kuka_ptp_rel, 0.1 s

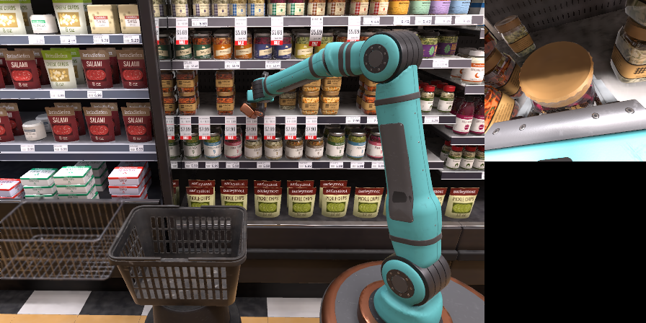R joints 54 14 100 -81 29 -85, 487 -779 925, 6 -90 -43, -100 -7 -1, 72. Camera 523 729 1328, 2 -90 -43, -100 -2 -1

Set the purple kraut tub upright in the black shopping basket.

PTP_REL {A1 -0.95, A2 -1.40, A3 1.21, A4 0.82, A5 0.30, A6 -0.85}
GRIP(64.7)
